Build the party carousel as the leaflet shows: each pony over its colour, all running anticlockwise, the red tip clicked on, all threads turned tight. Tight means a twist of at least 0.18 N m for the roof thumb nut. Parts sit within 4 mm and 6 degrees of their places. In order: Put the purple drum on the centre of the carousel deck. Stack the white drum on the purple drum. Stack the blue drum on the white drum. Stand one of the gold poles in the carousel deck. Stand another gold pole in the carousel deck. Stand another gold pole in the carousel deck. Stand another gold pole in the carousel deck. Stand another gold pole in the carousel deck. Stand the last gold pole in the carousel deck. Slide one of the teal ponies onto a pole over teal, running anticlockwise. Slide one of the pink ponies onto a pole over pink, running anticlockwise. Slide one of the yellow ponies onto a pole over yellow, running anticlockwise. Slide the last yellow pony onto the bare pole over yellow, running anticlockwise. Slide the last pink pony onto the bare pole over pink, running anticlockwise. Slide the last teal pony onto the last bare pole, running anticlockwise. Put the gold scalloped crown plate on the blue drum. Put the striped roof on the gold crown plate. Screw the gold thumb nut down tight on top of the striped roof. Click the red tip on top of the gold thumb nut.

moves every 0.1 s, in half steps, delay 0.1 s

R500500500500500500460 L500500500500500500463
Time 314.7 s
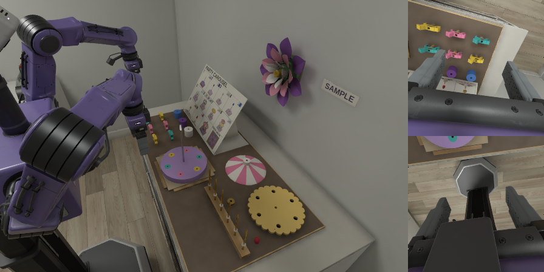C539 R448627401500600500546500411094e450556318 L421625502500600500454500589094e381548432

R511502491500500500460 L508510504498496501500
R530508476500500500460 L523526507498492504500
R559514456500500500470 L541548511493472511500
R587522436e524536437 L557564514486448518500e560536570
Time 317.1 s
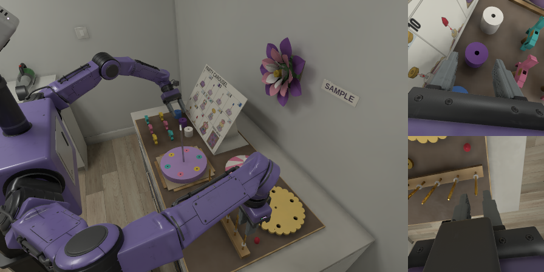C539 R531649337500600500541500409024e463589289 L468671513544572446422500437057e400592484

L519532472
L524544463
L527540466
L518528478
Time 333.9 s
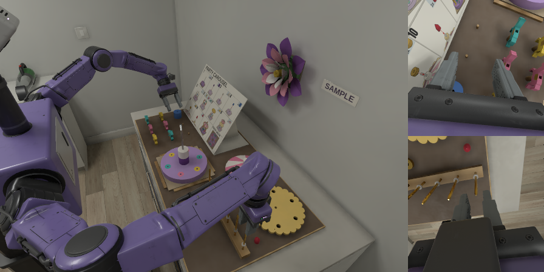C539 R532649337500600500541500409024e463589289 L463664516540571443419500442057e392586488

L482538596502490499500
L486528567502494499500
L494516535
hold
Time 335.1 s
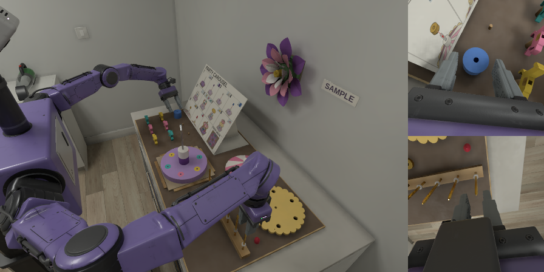C539 R532649337500600500541500409024e463589289 L463677529544572446422500437057e392608495

hold
hold
L500500500
hold
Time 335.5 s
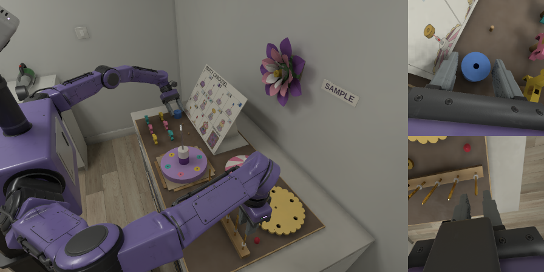C539 R532649337500600500541500409024e463589289 L464679527544572446422500437057e393609494

L502500499500500500460
L500500500500500500460
L500500500500500500460
hold
L500494500
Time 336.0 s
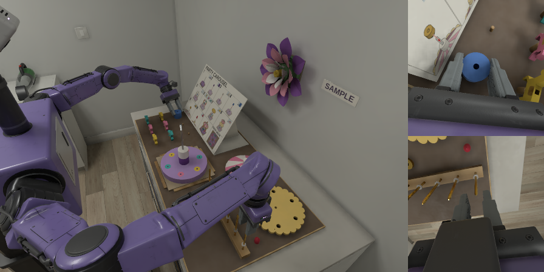C539 R532649337500600500541500409024e463589289 L464679527544572446422500437041e393609494

L500476500
L499454498e502462496
L500432490500502500500e501442492
L503416475500508500500e500430484
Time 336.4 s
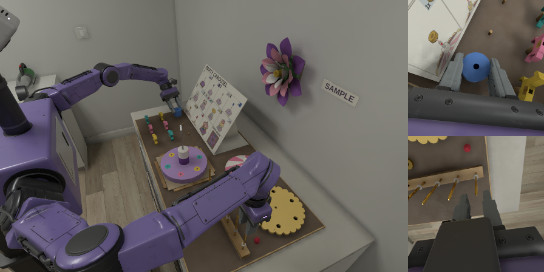C539 R532649338500600500541500409024e463589289 L464674527544572446423500437041e393606494

L507406441500520500500e503418475
L511406410500530500500
L515414384500540500500
L515422371498544501500
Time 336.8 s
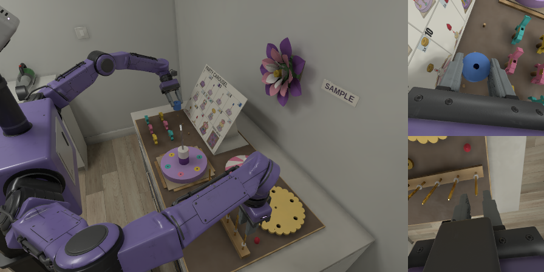C539 R532649337500600500541500409024e463589289 L466658516537572442415501447041e393591490

L516428365498546501500
L515432364498544501500
L516434362500540500500e517446438
L519436363500534500500e515448435
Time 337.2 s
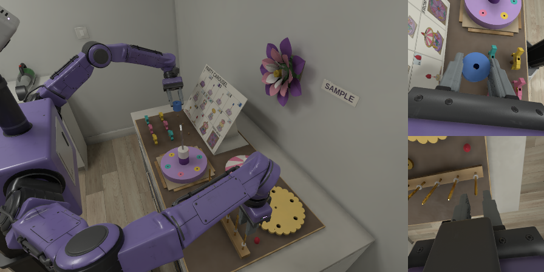C539 R532649337500600500541500409024e463589289 L469645492520572434404500471041e395579480

L522434363500522500500e508446433
L523434365498512501500e500444432
L523432367e493446429
L521432369
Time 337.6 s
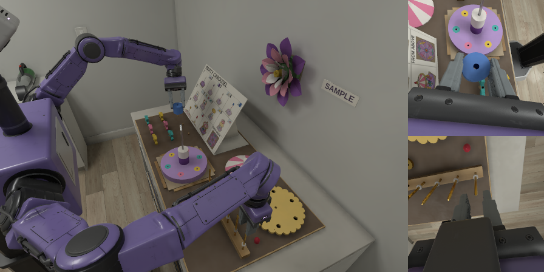C539 R532649337500600500541500409024e463589289 L473633468511573432401500484041e397568468

L522432376
L520436387
L516448411
L512464437
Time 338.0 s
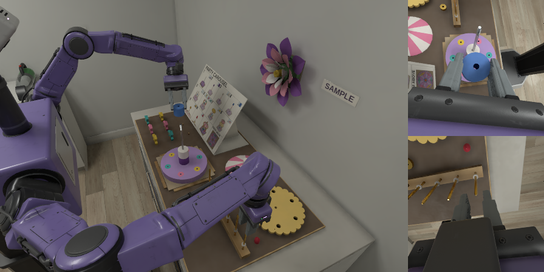C539 R532649337500600500541500409024e463589289 L477621446511573432401500484041e395560456

L507480467
hold
hold
hold
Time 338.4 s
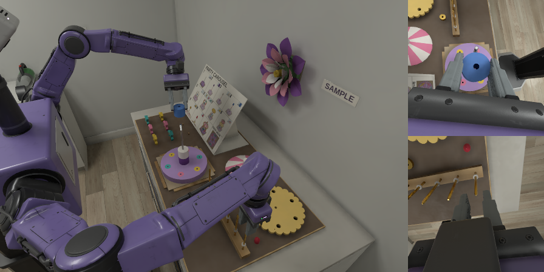C539 R532649337500600500541500409024e463589289 L478618440511572432401500484041e394559453

hold
L502500480
L505500461
L507502444e503494465
L507502441
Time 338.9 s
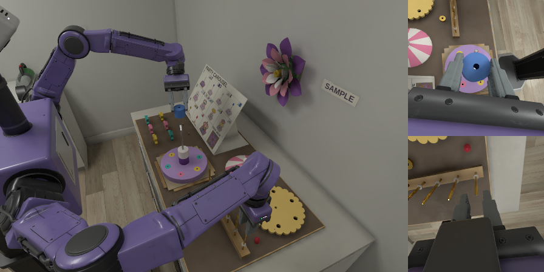C539 R532649338500600500541500409024e463589289 L479618437511572432401500484041e394558451

L506508452
L503514472
L501520489
L502522499
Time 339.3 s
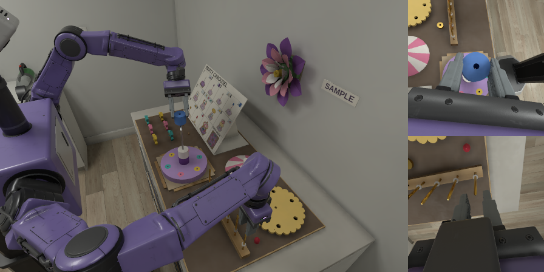C539 R532649337500600500541500409024e463589289 L480619428511572432401500484041e395558446

L500514500
hold
hold
hold
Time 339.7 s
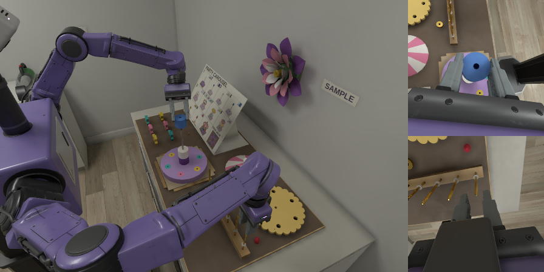C539 R532649337500600500541500409024e463589289 L480622427511572432401500484041e396558446

hold
L501526502
L500554500
L500590500e528522496
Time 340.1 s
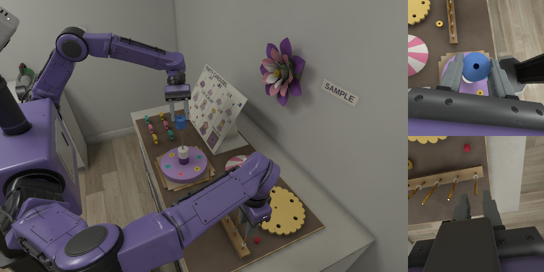C539 R532649337500600500541500409024e463589289 L480624427511572432401500484041e396558446

L501608502e532528495
L500614503e537534499
L500604500e531536511
L498578501e521528517
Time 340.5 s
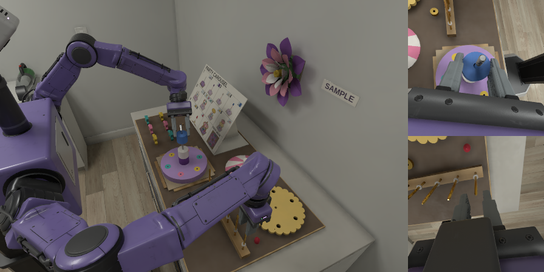C539 R532649337500600500541500409024e463588289 L480643428510572431401500485040e402563446

L500550500e512518519
L500524500e504508512
hold
hold
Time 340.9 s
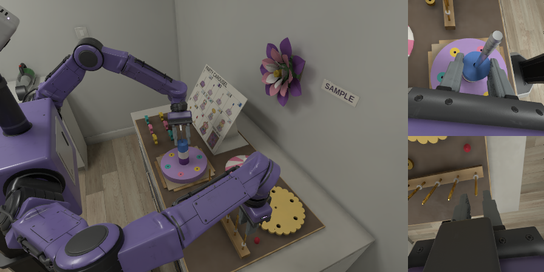C539 R532649337500600500541500409024e463588289 L480652428511572432401500484040e405568449

hold
R501522502
R501544502
R501558502
R500554500
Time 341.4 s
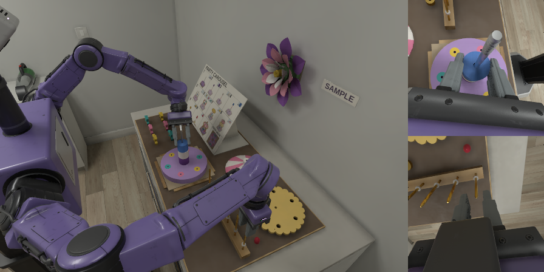C539 R532652338500600500541500409024e464589289 L480652428511572432401500484040e405568449

R500534500
hold
R500502500
hold
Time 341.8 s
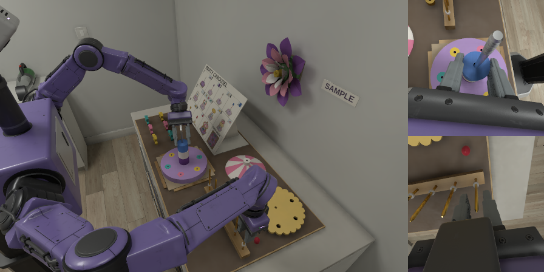C539 R532659338500600500541500409024e465591289 L480652428511572432401500484040e405568449

hold
R500500500500500500476 L500500500500500500517
hold
hold
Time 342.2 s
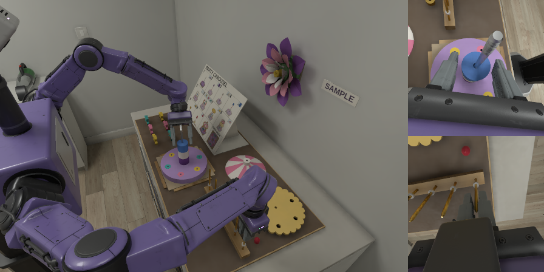C539 R532659337500600500541500409005e465591289 L480652427511572432401500484057e405568449

hold
R498488501 L499492508
R500466500 L496478521
R501444507e495484504 L492458542
R501432517e499480511 L486442560503500500500
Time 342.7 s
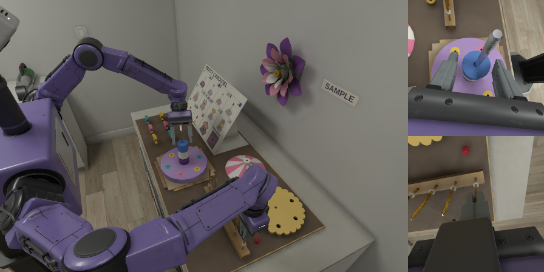C539 R532657337500600500541500409005e464591289 L480651429511572432401500484057e404567450

R502434544e508474532 L476444583514496502500
R505444580e516466559 L462460607531490506500
R504460614e526466584 L450490621547484511500
R498474636e528472597 L442524630560480514500
